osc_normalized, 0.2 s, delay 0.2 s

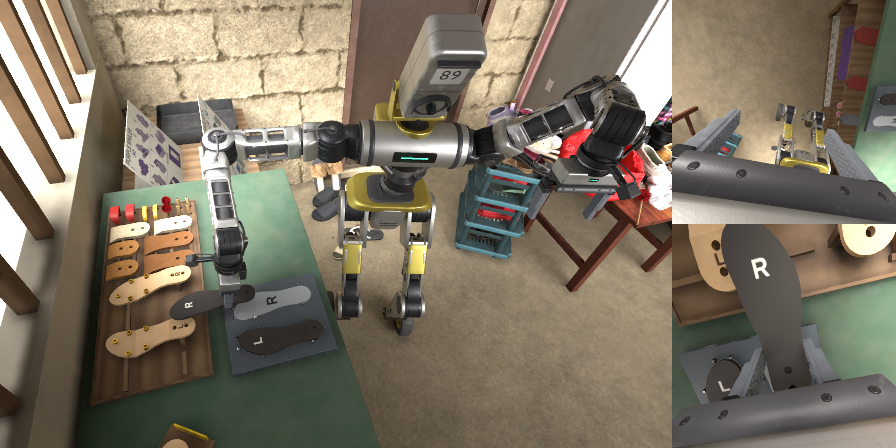R 366 -495 857, 4 -14 -99, -97 -26 0, 50. L 412 231 1230, 0 0 -100, 0 -100 0, 110. Base. Camera 983 -289 1787, -69 7 -72, 4 100 6

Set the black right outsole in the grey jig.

[-0.061, 0.299, -0.016, 0.000, 0.000, 0.000, 0.19, 0.000, 0.000, 0.000, 0.000, 0.000, 0.000, -1.00, 0.000, 0.000, 0.000]
